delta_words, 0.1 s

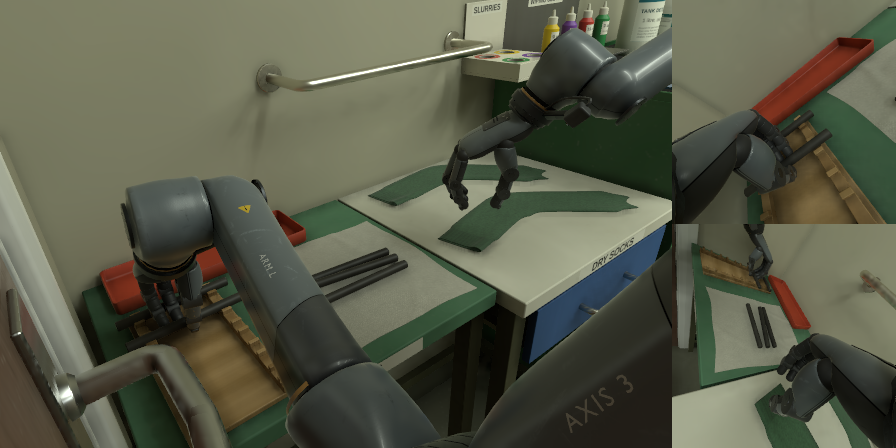R 201 323 647, 1 100 1, -97 1 23, 31, tips 17 23 123, 26 71 124, 6 71 125, -15 71 121. L -225 393 489, 0 100 -1, 59 -1 -81, 13, tips 17 -30 123, 25 -60 124, 6 -60 125, -14 -58 121. Camera 425, -3 48 88, 100 7 0

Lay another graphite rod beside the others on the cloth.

R right 0 open 1t500500500i500499500m500500500r500500500 L right 0 close 13t501488497i500506498m500503498r500503500
